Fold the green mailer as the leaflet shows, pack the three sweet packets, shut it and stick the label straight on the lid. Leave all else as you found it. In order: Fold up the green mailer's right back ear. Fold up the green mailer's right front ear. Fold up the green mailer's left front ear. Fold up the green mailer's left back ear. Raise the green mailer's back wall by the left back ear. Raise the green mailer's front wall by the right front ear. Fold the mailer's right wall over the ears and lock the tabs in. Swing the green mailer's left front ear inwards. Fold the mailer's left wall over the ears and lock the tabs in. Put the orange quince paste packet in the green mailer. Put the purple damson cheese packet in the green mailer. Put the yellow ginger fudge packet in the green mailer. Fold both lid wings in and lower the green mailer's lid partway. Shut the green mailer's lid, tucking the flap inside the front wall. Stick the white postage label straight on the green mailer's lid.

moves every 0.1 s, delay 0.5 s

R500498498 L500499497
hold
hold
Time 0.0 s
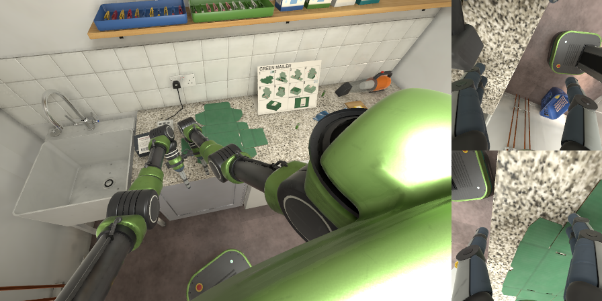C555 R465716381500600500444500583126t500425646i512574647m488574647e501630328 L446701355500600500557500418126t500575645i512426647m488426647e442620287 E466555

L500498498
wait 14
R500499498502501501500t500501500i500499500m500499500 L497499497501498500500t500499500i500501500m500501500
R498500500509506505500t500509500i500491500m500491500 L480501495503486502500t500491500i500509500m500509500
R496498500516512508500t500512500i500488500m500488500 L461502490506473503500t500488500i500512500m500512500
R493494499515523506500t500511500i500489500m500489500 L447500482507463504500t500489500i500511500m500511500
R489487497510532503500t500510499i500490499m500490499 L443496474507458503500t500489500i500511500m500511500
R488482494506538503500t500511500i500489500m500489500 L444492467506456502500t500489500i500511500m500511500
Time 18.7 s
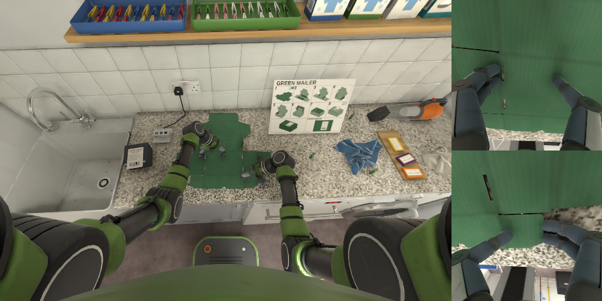C559 R533723337486599500599514501042t500471630i512530631m488530631e554656253 L481720371499600500600501502085t500551645i512449646m488449646e450647288 E500560

R495492500
R494490500i500494498
R493488500502500500500m500494498
R490486500
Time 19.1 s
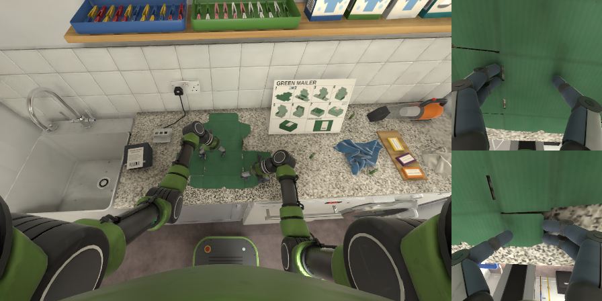C559 R533721337486599500599514501042t500471630i512530631m488530631e554656253 L481720371499600500600501502085t500551645i512449646m488449646e450647288 E500560

R486484499503500500500i500493498m500493498
R481483499503500500500i500493498
R474483499504500501500
R467485499505500501500i500493498m500493499
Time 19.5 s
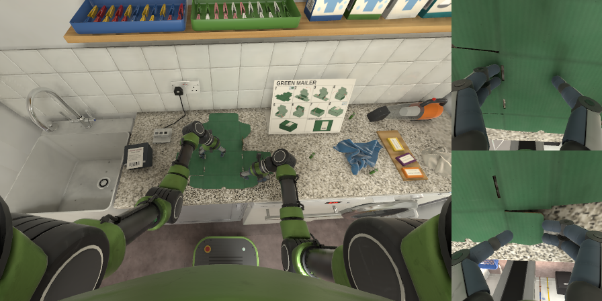C559 R532718337486599501599514502042t500471630i512530631m488530631e554656252 L481720372499600500600501502085t500551645i512449646m488449646e450647288 E500560

R460494498505500501500
R456506498504500501500
R457518498m500498504
R461526497i500502504m500502505
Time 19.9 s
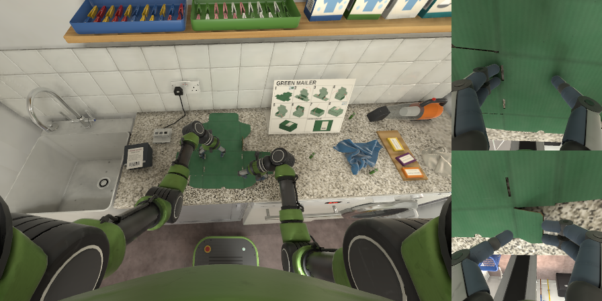C559 R529712337487599504599513502041t500471630i512529631m488529630e554656250 L481720372499600501600501501084t500550645i512448646m488448646e450647288 E500560

R468530498i500506505m500508507
R473524500i500506502m500506504
R480523500m500506503
R486522500m500505502
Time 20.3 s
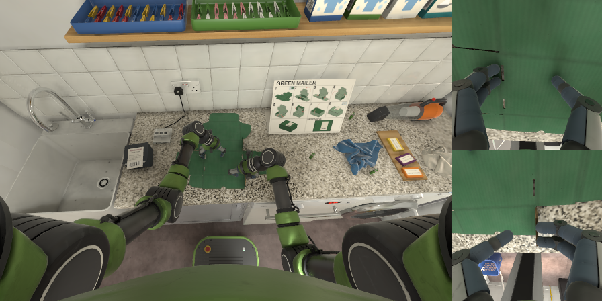C559 R517708338487599510599513503031t500471630i512519626m488519624e554656248 L481720372499600501600501501084t500551645i512449646m488449646e451647289 E500560

R492516500
Ri500501500m500502500
hold
R498506500
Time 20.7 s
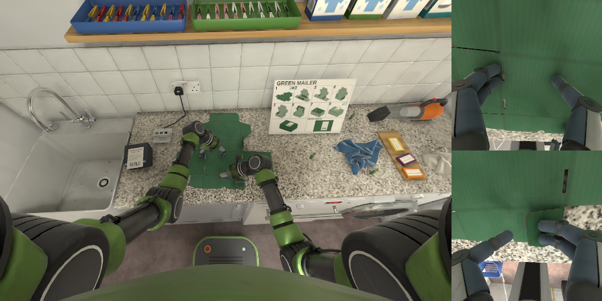C559 R507717336487599510599513503038t500471630i512526631m488526631e554656249 L482720372499600500600501501085t500551645i512449646m488449646e451647288 E500560

hold
Rm500500504
R499500501500500500500m500499504
Rm500499505
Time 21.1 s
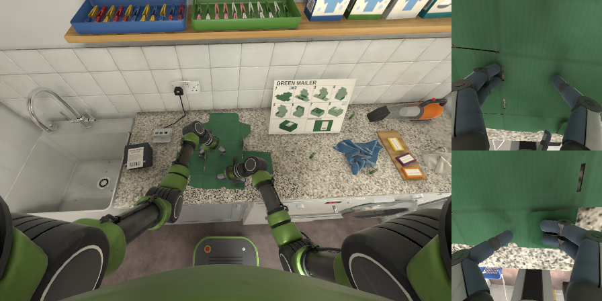C559 R504721337487599510599513503041t500471630i512528631m488530629e554656250 L481720372499600501600501501084t500551645i512449646m488449646e450647289 E500560

hold
Rm500498503
R500503501m500498503
hold
R499500501500500500500m500498502
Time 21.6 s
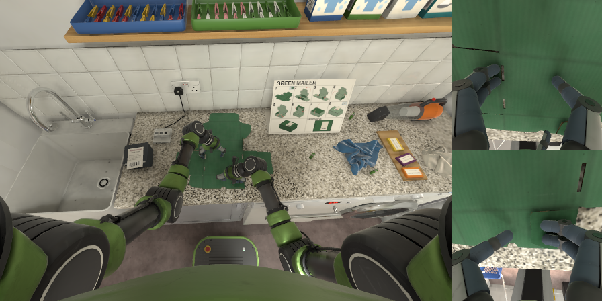C559 R504721337487599510599512503041t500471630i512528631m488530630e554656250 L481720372499600501600501501084t500551645i512449646m488449646e450647288 E500560

Rm500498502
hold
Rm500498501
Rm500498500
R500500501500500500500
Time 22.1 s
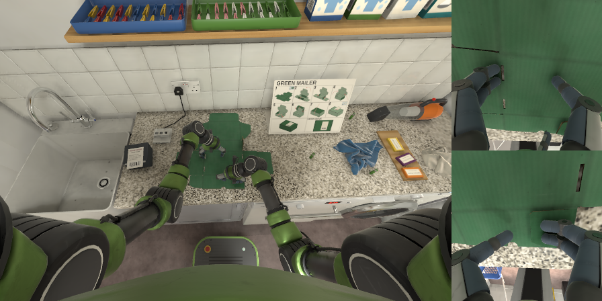C559 R504720337488599510599512503040t500471630i512528631m488529631e554656250 L481720372499600501600501501084t500551645i512449646m488449646e450647288 E500560

hold
Rm500498499
Rm500499499
Rt500497500i500503500m500502499
Rt500489509i500511509m500513509
Rt500486515i500516516m500521517
Ri500513514m500520517
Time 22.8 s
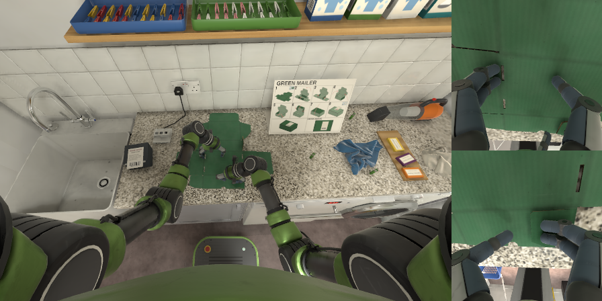C559 R504720336488599510599512503040t500471630i512528631m488528632e554656250 L482720372499600500600501501084t500551645i512449646m488449646e451647288 E500560

Ri500508509m500521514
Rt500497503i500505504m500522509
Ri500501501m500524506
Rm500526504
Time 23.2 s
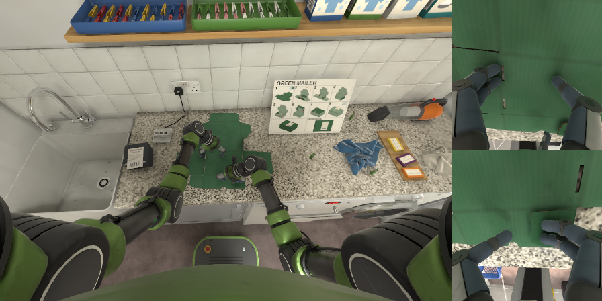C559 R505720336488599510599512503045t500468631i512531632m488529633e554656250 L482720372499600500600501501085t500551645i512449646m488449646e451647288 E500560

R502512501m500528503
R505498504501499504500m500531502
R509481510i500499500m500533501
R514466522502499503500m500531498
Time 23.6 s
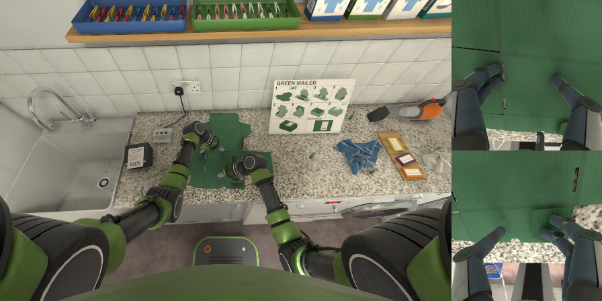C559 R504717337489599509599511502064t500456645i512545647m488530645e554656251 L482720372499600501600501501084t500551645i512449646m488449646e451647289 E500560

R517456535503498501500m500508497
R522469544507495495500m500489499
R525490549512492489500m500483500
R523518543513492487500m500485500
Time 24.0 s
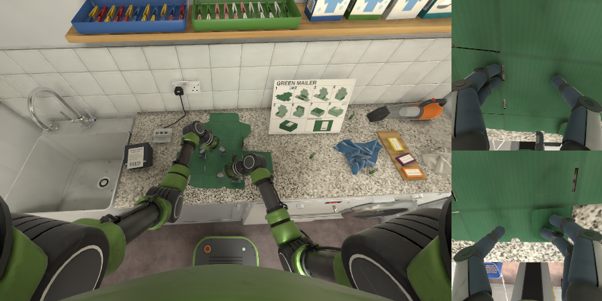C559 R505716337489599509599510502068t500455645i512545647m488535648e554656251 L482720372499600501600501501084t500551645i512449646m488449646e451647289 E500560

R518539532512493488500
R511542519508495492500
R506534509
R502524503m500499500
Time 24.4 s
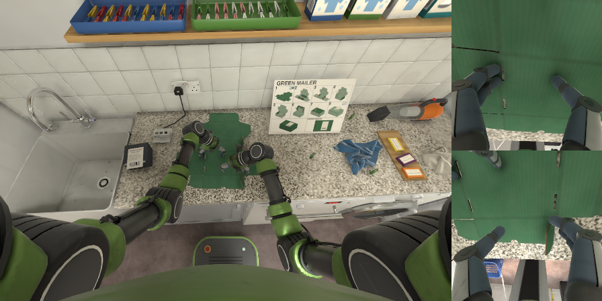C559 R510705346488599512599512505080t500455645i512544647m488559647e553656256 L481720372499600500600501501085t500551645i512449646m488449646e451647288 E500560

R501517500 L499511497
R500514500 L499504497
R500514500 L499496497
L499494497
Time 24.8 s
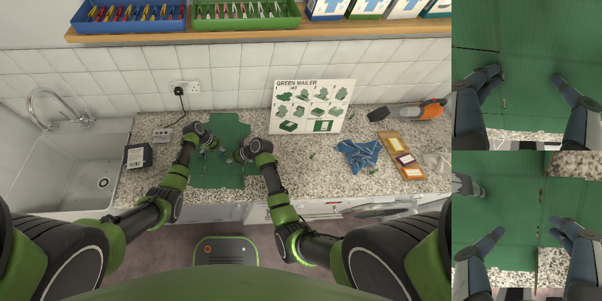C559 R516714358499597524599498514073t500455645i512544647m488545647e552655263 L482720371499600500600501501085t500551645i512449646m488449646e451647288 E500560

R501514500m500498501
Rt500499501 Lm500499500
Rm500497502 Lm500499500
Rt500499502
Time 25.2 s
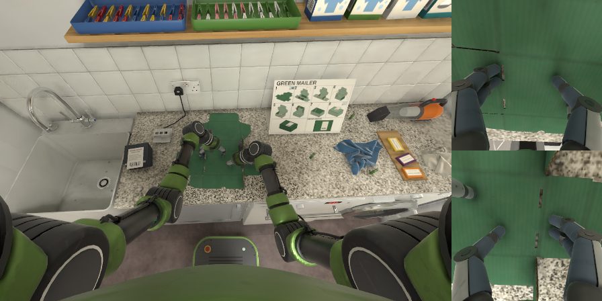C559 R517719359500596526599496515072t500455645i512544647m488545646e551655264 L482720372499600501600501501084t500551645i512449646m488449646e451647288 E500560

Rm500496502
R500501501500500500500
hold
Rt500499501
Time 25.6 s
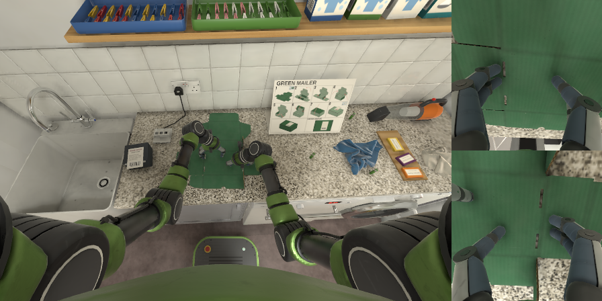C559 R517719359499596526599497515072t500455645i512544647m488546646e552655264 L481718371499600500600501501083t500551646i512450647m488451647e451647287 E500560

hold
Rm500497501
Rt500498500
R500506497t500502500i500498500m500497500 L500500498
R501511495500501499500t500505499i500495499m500495499
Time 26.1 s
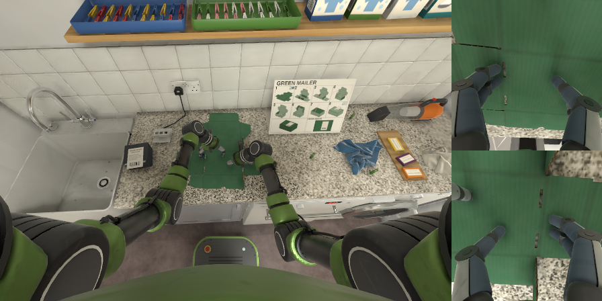C560 R517718359499597526599497515072t500455646i512544647m488545647e551655263 L481718370499600500600501501083t500551646i512450647m488450647e450647287 E500560

R501513494t500508499i500493499m500493499 L500500499
R501513494
Rt500506500i500498500m500494500
Rt500504500i500502500m500495500
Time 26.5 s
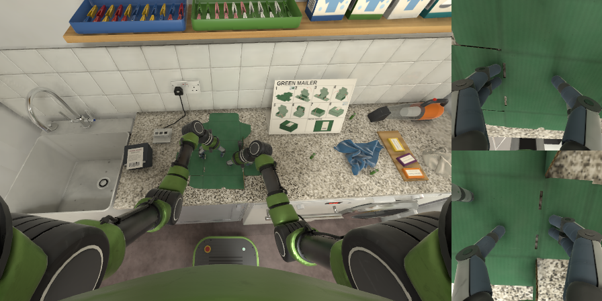C560 R517718359499597526599497515072t500454646i512544647m488544647e552655262 L481718370499600500600501501083t500551646i512450647m488450647e450647286 E500560

Rt500502500i500503500m500495500
Ri500504500m500496500
Rt500501501m500497501
R502512494
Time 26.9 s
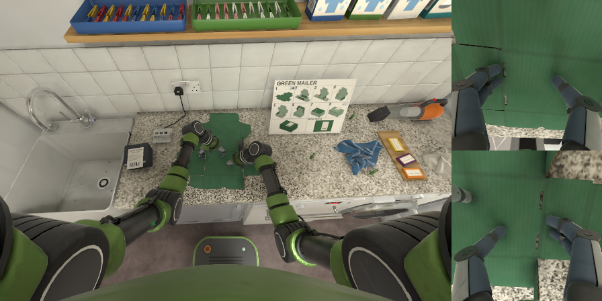C560 R517719359499596527599497515069t500456645i512538646m488545646e552655262 L481718370499600500600501501083t500551646i512450647m488450647e451648286 E500560

Rt500501501i500502500
Rm500498501 L501500500
Rt500500501
hold
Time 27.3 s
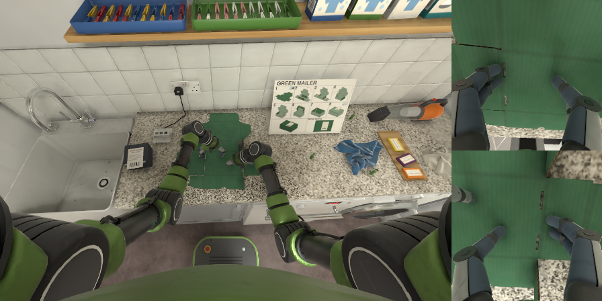C560 R517719359499596527599497515070t500456645i512541646m488545645e552655262 L481718370499600500600501501083t500551646i512450647m488450647e451648286 E500560

hold
L489486493t500495500i500504500m500505500
L478473484t500488491i500511492m500512492
L469468473500500499500i500511492
L467472463500500497500t500487485i500513485m500513485
L467482456500500495500t500489490i500511489m500511489
L468491451500500494500t500495499i500503499m500503499
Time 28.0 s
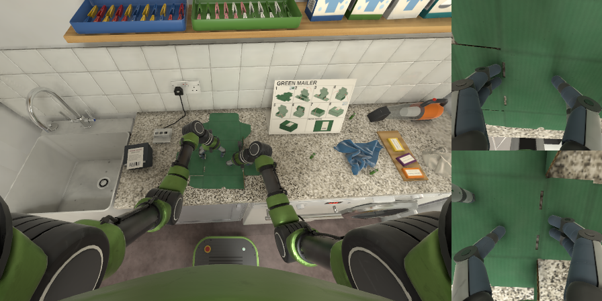C560 R517719359499596527599497515071t500455645i512543646m488545646e552655262 L482718370499600500600501501083t500551646i512450647m488450647e451647286 E500560

L470498448499500493500t500499497i500501497m500501497
L471504447499500493500t500498498i500502498m500502498
L474511450499500493500t500499496i500502496m500502496
L478519457500500494500t500497499i500503499m500503499
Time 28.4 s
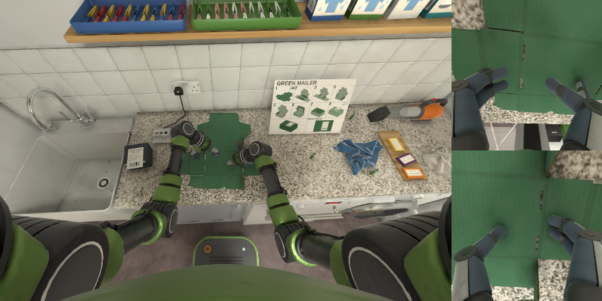C560 R517719359499596527599497515071t500455645i512543646m488545646e552655262 L472709362502600501600498501052t500536634i512466636m488466635e447651277 E500560

L486529471t500494498i500504499m500504499
L494535484t500499500i500501500m500501500
L499529494i500501500
Lt500502501
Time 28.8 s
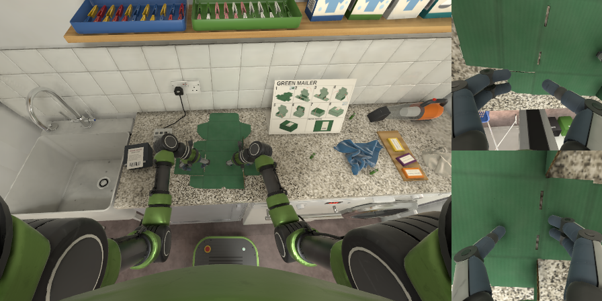C560 R517719359499596527599497515071t500455645i512543646m488545646e552655262 L462708345510600501600490501044t500531630i512470631m488470631e444655261 E500560

hold
hold
hold
R502514494 L500507501
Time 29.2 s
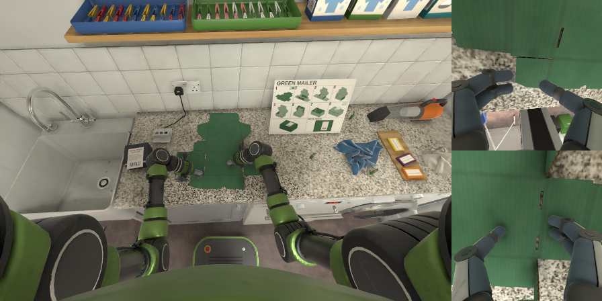C559 R517719359499596527599497515071t500455645i512543646m488545646e552655263 L458717336514599501599486501038t500528629i512472630m488473630e444656251 E500560

R502516494 L501513502500501500500
L506512502
L512507502
L512502501
hold
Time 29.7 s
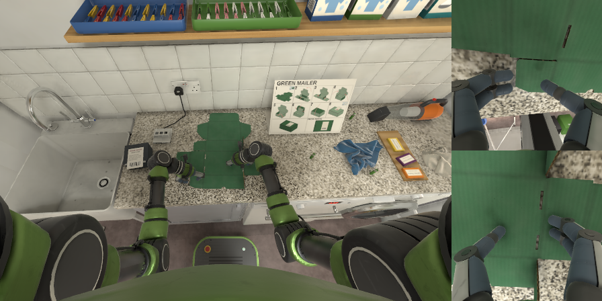C560 R517719359499596527599497515071t500455645i512543646m488545646e552655263 L458720336514599501599486501040t500529630i512472631m488472630e444656251 E500560

L505499500m500502500
L503498500
L503497500i500504499m500504499
L503496500i500505499m500505499
